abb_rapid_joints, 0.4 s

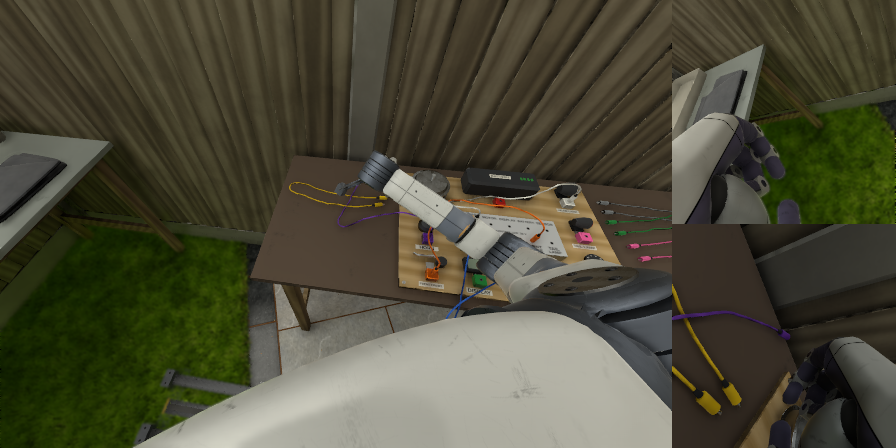R joints 23 37 -30 101 0 -88 33, 559 -372 896, -9 -44 -89, 97 -25 3, 7, tips 18 32 106, 18 63 108, 7 44 74, -10 40 66, -22 40 59. L joints -19 63 51 125 73 -92 12, 391 469 1136, 0 0 -100, -100 1 0, 10, tips 17 -29 107, 18 -65 108, 6 -43 74, -10 -40 66, -21 -40 59. Torso joints 773. Base. Head -22 55. Camera 117 -27 1474, 53 -22 -82, -38 -93 0
T_ROB_R: MoveAbsJ [22.9,37.4,-30.0,100.9,-0.3,-87.9,33.1], vmax, fine, tool0;
T_ROB_R: g_MoveTo 6.9;
T_ROB_R: Set_thumb [17.6,31.5,106.2];
T_ROB_R: Set_index [17.8,63.1,107.9];
T_ROB_R: Set_middle [6.6,43.8,74.0];
T_ROB_R: Set_ring [-9.6,39.8,66.3];
T_ROB_R: Set_little [-21.6,39.6,59.2];
T_ROB_L: MoveAbsJ [-18.7,62.7,50.9,124.8,73.3,-92.0,12.1], vmax, fine, tool0;
T_ROB_L: g_MoveTo 9.8;
T_ROB_L: Set_thumb [17.4,-29.0,106.6];
T_ROB_L: Set_index [17.9,-64.7,107.8];
T_ROB_L: Set_middle [6.2,-43.1,74.4];
T_ROB_L: Set_ring [-9.7,-40.1,65.9];
T_ROB_L: Set_little [-21.5,-39.5,59.4];
Set_torso [773.5];
Set_base [0.0,0.0,0.0];
Set_head [-22.2,54.9];

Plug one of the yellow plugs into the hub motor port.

T_ROB_R: MoveAbsJ [24.4,35.1,-34.7,93.4,-3.0,-83.3,32.8], vmax, fine, tool0;
T_ROB_R: g_MoveTo 7.3;
T_ROB_R: Set_thumb [16.8,31.1,106.6];
T_ROB_R: Set_index [17.8,63.0,107.8];
T_ROB_R: Set_middle [6.6,43.8,74.2];
T_ROB_R: Set_ring [-9.6,39.8,66.4];
T_ROB_R: Set_little [-21.5,39.6,59.2];
T_ROB_L: MoveAbsJ [-18.7,62.5,51.0,124.9,73.3,-92.0,12.0], vmax, fine, tool0;
T_ROB_L: g_MoveTo 10.0;
T_ROB_L: Set_thumb [17.2,-28.9,106.6];
T_ROB_L: Set_index [17.4,-64.5,107.9];
T_ROB_L: Set_middle [6.1,-43.2,74.1];
T_ROB_L: Set_ring [-9.6,-40.2,66.3];
T_ROB_L: Set_little [-21.3,-39.6,59.5];
Set_torso [774.3];
